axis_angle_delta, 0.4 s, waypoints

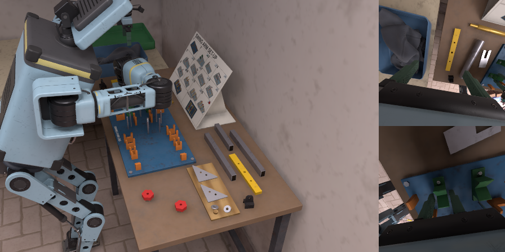R 323 100 39, 0 0 -100, 100 1 0, 36. L 402 447 210, -1 0 -100, -1 -100 0, 109. Base. Camera 92 -1390 1036, 27 76 -60, 95 -32 2

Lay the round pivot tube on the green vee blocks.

right position: 0.3 -2.1 8.6
left position: -0.6 -5.4 -3.4; rotation: 0.02 0.00 -1.00 1.7; gripper: 4.8
base: 0.0 0.0 0.0
